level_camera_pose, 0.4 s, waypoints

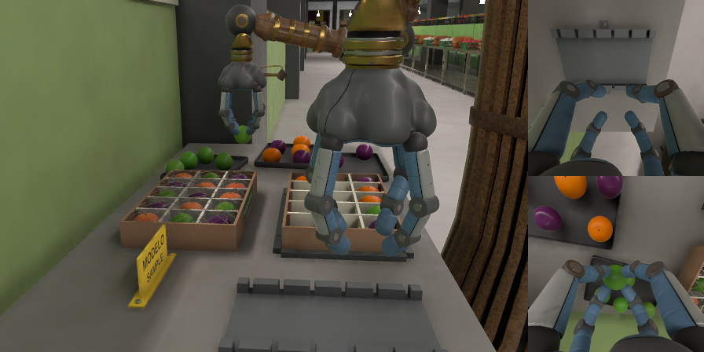R -60 257 1349, 0 100 0, -71 0 -70, 34, tips 0 -27 178, 26 0 178, 0 27 178, -27 0 178. L 111 215 514, 0 100 0, 77 0 64, 55, tips 0 37 179, 37 0 179, 0 -37 178, -37 0 179. Camera 1195, 0 28 96, 100 0 0
R485564587500600500429500430034t500500500i500500500m500500500r500500500 L528554379500600500577500564055t500500500i500500500m500500500r500500500

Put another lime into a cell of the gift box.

R508564560500600500427500432019t500506497i489500495m500490495r510500496
